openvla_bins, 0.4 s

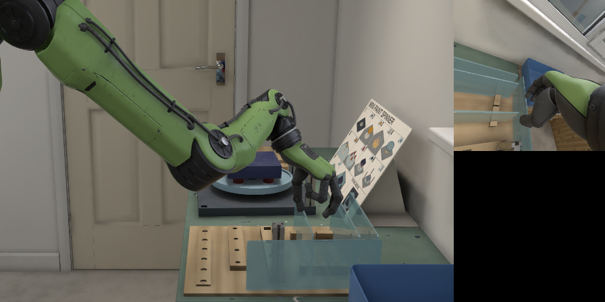R 179 116 1286, -2 97 26, 90 13 -41, 40, tips 15 19 124, 24 74 126, 7 74 125, -10 40 66. Base. Camera 627, 1 -96 -27

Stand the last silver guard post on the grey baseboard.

86 130 135 129 81 112 106 128 128 128 128 128 128 128 128 128 128 128 128 128 128 128
